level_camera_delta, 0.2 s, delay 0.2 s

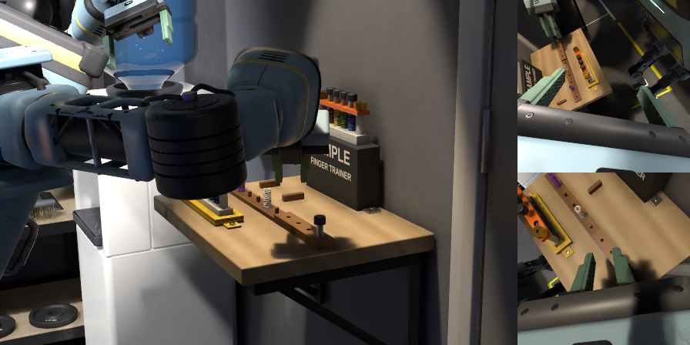R 43 340 1285, 3 79 61, 100 0 -5, 27. L -228 183 1614, 14 61 -78, -91 38 14, 110. Camera 443, -1 25 97, 100 2 0

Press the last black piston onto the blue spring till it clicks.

R539523461499516500500
